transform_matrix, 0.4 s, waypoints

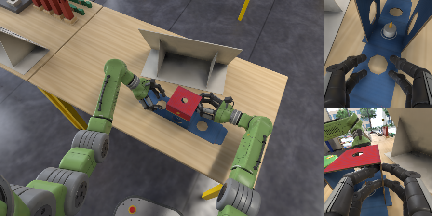R 616 -62 97, 24 95 -19, 96 -27 -13, 0, tips 19 0 143, 18 12 144, -18 16 143, -18 3 141. L 605 105 29, 6 -67 -74, -100 -9 -1, 46, tips 18 31 146, 18 -31 147, -18 -31 147, -18 31 147. Base. Camera 165 -45 851, 44 14 -89, 30 -95 1
right matrix: 0.172 0.955 0.240 0.616 0.146 -0.266 0.953 -0.062 0.974 -0.129 -0.185 0.097; gripper: 0.000; thumb: 0.019 0.000 0.143; index: 0.018 0.012 0.144; middle: -0.018 0.016 0.143; ring: -0.018 0.003 0.141
left matrix: 0.061 -0.996 0.061 0.605 -0.742 -0.086 -0.665 0.105 0.668 -0.005 -0.744 0.029; gripper: 0.046; thumb: 0.018 0.031 0.146; index: 0.018 -0.031 0.147; middle: -0.018 -0.031 0.147; ring: -0.018 0.031 0.147
base: 0.000 0.000 0.000

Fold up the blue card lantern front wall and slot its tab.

right matrix: 0.174 0.956 0.238 0.618 0.142 -0.264 0.954 -0.060 0.974 -0.132 -0.182 0.098; thumb: 0.019 0.016 0.132; index: 0.018 -0.014 0.129; middle: -0.018 -0.005 0.134; ring: -0.018 0.017 0.133
left matrix: 0.063 -0.996 0.058 0.603 -0.741 -0.086 -0.666 0.104 0.669 0.000 -0.744 0.021; gripper: 0.045; middle: -0.018 -0.030 0.147; ring: -0.018 0.029 0.147
